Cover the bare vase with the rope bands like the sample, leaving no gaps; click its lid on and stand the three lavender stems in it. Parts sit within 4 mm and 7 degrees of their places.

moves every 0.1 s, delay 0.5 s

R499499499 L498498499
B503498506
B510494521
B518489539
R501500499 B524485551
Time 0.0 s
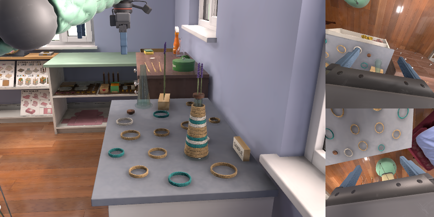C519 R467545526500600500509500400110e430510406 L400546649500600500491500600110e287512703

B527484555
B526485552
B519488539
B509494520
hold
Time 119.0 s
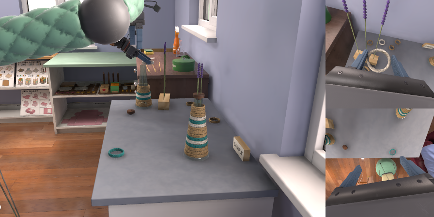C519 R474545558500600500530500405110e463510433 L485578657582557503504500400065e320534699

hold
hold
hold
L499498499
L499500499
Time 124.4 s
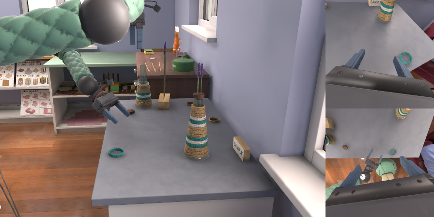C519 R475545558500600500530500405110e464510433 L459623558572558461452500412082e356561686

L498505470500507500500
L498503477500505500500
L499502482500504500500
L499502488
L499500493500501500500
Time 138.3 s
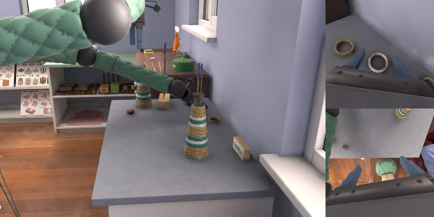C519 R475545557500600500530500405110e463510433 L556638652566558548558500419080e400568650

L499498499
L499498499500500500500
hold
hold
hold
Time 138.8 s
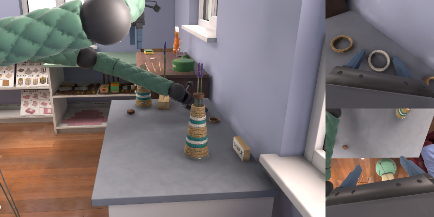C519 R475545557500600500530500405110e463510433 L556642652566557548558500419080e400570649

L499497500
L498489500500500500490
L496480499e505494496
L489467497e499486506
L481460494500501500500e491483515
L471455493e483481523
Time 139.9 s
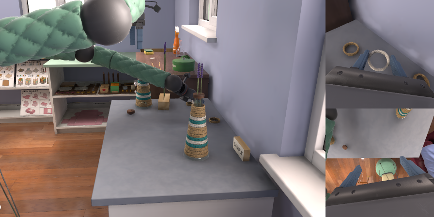C519 R475545557500600500530500405110e463510433 L550629651567557547558500418059e396562656

L457463489e476484519
L457463489e477484517
L457463493e478485515
L457463498500499500500
L457466507
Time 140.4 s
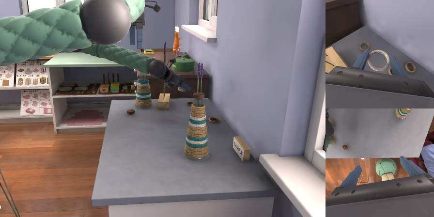C519 R475545558500600500530500405110e463510433 L530609647568557546556500417059e381552672

L458469515
L460471524500501501500
L461473529501502501500
L464479531500502500500
Re502505505 L467485530500502500500e461496513
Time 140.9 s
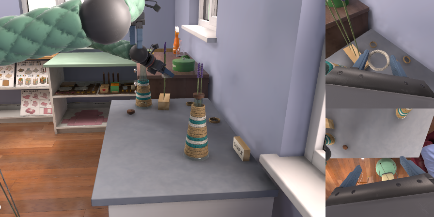C519 R475544558500600500530500405110e463510433 L510593644568557546556499417059e365542683

L473491527500502500500e468498510
L478495523500502500500e472500508
L482499518500502500500
L486501514
L490501510500501500500
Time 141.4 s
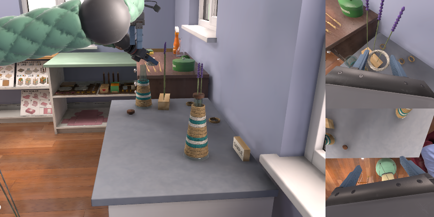C519 R474545558500600500530500405110e463510433 L490580657569557545554500416059e342538694

L493502506
L495500503
hold
L499498499
hold
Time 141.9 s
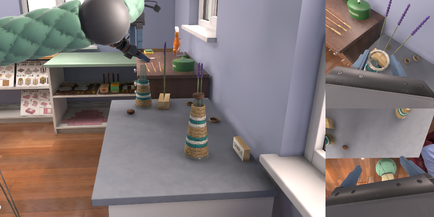C519 R475545557500600500530500405110e464511433 L480578668570557542552500414059e326537698

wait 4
L500498498
hold
hold
hold
L499507498
L499518499
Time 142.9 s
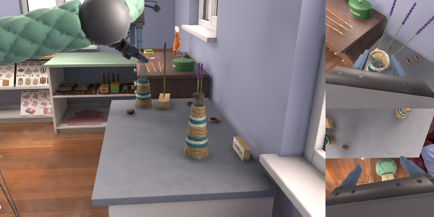C519 R475545558500600500530500405110e464511433 L478579671570557542551500414059e323538699

L499534499
L500542499
L499543499
L499534499e509512498
L498523498e509507498
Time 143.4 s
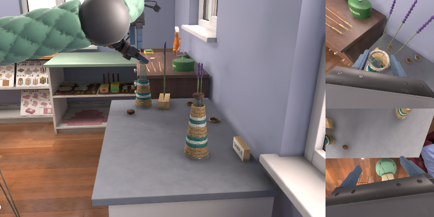C519 R474545557500600500530500405110e464511433 L478582670570558542551500414059e324538699

L499511498501500500517
L499504498
hold
hold
L499499499
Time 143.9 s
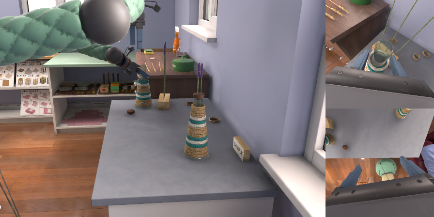C519 R475545558500600500530500405110e464510433 L478600671570558542551500414059e325545698

hold
L499498499
hold
hold
L493493495
L486487490
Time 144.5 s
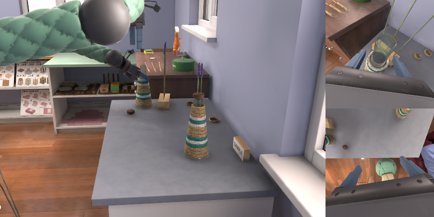C519 R475545558500600500530500405110e464511433 L478604671570557542551500414076e326546698

L478478481
L475474473
L482477465500501500500
L496485461
L516497460e540499492
L531506460
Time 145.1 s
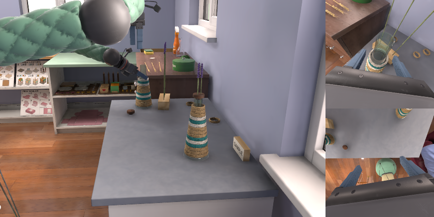C519 R475545558500600500530500405110e464511433 L474601668570557542551500414076e324545699

L541512464500501500500
L544515469
L544516474
L546517475
L548517478500501500500
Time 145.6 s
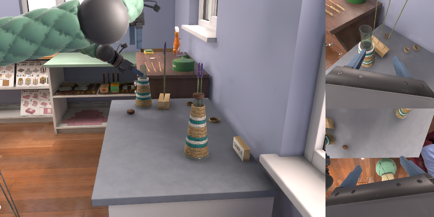C519 R474545557500600500530500405110e464511433 L472594650571557541550500414076e327543698

L548517480
L550517482e549512471
L551517483500501499500e549512468
L550516485e546514467
L550517485e545515465
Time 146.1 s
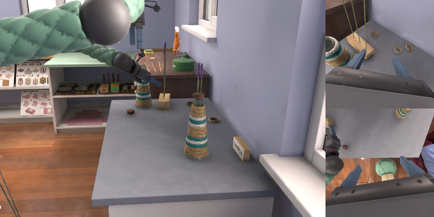C519 R474545558500600500530500405110e464511433 L496603636571558541550500413076e354547689

L550516486
L552516485
L551516484501501500500
L550516484
L546515485500501499500
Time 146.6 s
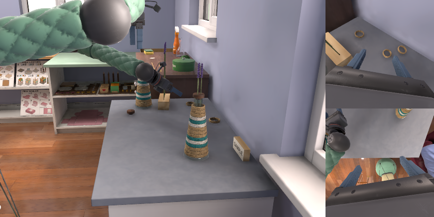C519 R475545557500600500530500405110e464510433 L522613627571558540549500413076e377553674

L544514485500501499500
L537512487
L530510489
L523507493
L518505494
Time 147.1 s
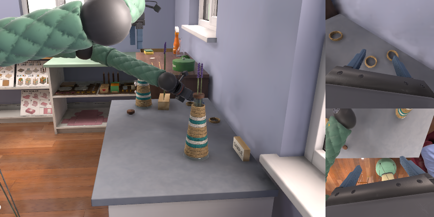C519 R475545557500600500530500405110e464510433 L549623619571558539548501412076e397559655

L512503497
L508502497
L504500499
L501499499
hold
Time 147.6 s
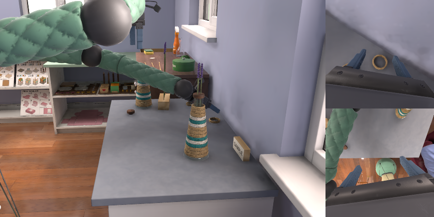C519 R475545557500600500530500405110e463510433 L566630613572558539547500412076e410564636

L499499500
hold
hold
hold
hold
